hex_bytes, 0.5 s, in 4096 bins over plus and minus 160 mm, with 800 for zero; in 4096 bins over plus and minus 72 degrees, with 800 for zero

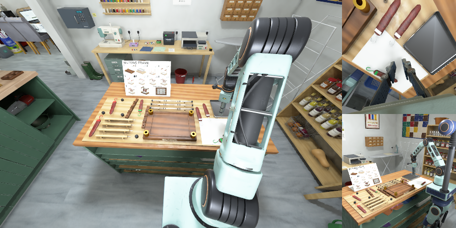R 345 580 515, 14 99 -3, 53 -5 85, 24. Base. Camera 717, 0 76 65, 100 0 0

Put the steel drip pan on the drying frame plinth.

500BAFB9B8318B452AD3C800800800
